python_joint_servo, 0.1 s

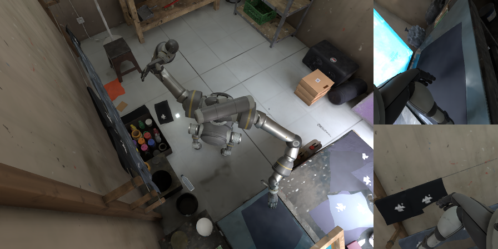R joints 89 124 39 106 101 -103 105, 352 -364 1410, 88 19 -44, 28 -95 15, 81, tips 13 -10 103, 18 89 104, 3 90 105, -11 90 102, -24 88 86. L joints 86 75 -85 89 19 -28 59, 660 500 605, 4 29 -96, -100 2 -3, 81, tips 13 10 103, 18 -89 104, 3 -89 105, -11 -90 102, -24 -88 86. Torso joints 83. Camera 953 -10 2253, -42 -13 -90, -24 97 -3
right.servo_j([1.558, 2.165, 0.675, 1.843, 1.763, -1.805, 1.831])
right.gripper.move(0.081)
right.move_thumb(0.013, -0.010, 0.103)
right.move_index(0.018, 0.089, 0.104)
right.move_middle(0.003, 0.090, 0.105)
right.move_ring(-0.011, 0.090, 0.102)
right.move_little(-0.024, 0.088, 0.086)
left.servo_j([1.496, 1.311, -1.486, 1.558, 0.332, -0.494, 1.022])
left.gripper.move(0.081)
left.move_thumb(0.013, 0.010, 0.103)
left.move_index(0.018, -0.089, 0.104)
left.move_middle(0.003, -0.089, 0.105)
left.move_ring(-0.011, -0.090, 0.102)
left.move_little(-0.024, -0.088, 0.086)
torso.move(0.083)

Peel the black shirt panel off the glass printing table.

left.servo_j([1.471, 1.278, -1.478, 1.488, 0.299, -0.461, 1.038])
